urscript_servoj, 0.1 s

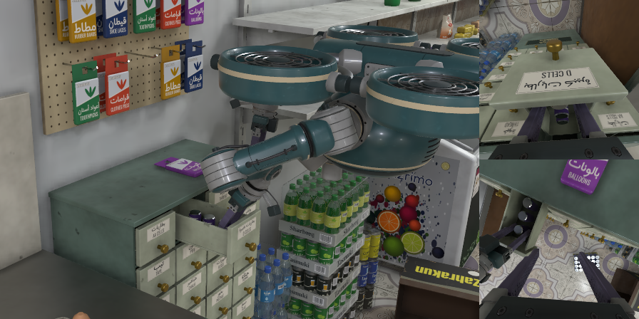R joints 82 22 -77 101 -98 92 59, 340 -25 169, 8 15 -99, 32 -94 -12, 80. L joints 65 44 -103 130 26 -81 96, 323 134 42, 50 0 -87, 0 100 0, 45. Torso joints 676. Camera -475 1342 752, 50 -80 -34, -84 -54 4
servoj([1.4266, 0.3828, -1.3388, 1.7601, -1.7126, 1.6068, 1.0257]) # right
rq_move(0) # right
servoj([1.1349, 0.7739, -1.7981, 2.2614, 0.4494, -1.4168, 1.6780]) # left
rq_move(112) # left
set_torso([0.676])

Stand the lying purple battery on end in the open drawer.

servoj([1.1539, 0.7854, -1.7826, 2.3021, 0.4764, -1.4472, 1.6765]) # left
